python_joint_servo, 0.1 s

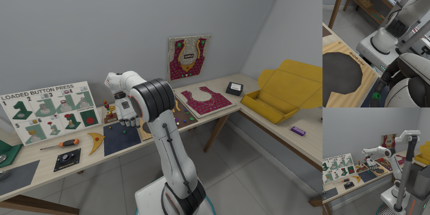R joints -10 24 87 -49 137 132, 490 69 48, -3 0 -100, -99 -11 3, 4, tips 25 48 154, 26 84 156, 9 64 89, -14 61 79, -31 60 72. Torso joints 340. Base. Camera 16 118 595, 67 -34 -66, -45 -89 0
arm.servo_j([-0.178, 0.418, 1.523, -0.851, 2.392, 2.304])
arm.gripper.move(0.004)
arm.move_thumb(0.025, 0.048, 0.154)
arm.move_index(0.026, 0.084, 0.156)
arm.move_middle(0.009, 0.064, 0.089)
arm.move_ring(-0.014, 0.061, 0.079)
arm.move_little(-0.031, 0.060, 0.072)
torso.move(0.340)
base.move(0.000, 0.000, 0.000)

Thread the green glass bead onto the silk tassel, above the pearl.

arm.servo_j([-0.240, 0.437, 1.467, -1.030, 2.463, 2.071])
arm.gripper.move(0.000)
arm.move_thumb(0.026, 0.055, 0.151)
arm.move_index(0.027, 0.077, 0.153)
arm.move_middle(0.009, 0.063, 0.089)
arm.move_ring(-0.014, 0.062, 0.079)
arm.move_little(-0.030, 0.059, 0.072)
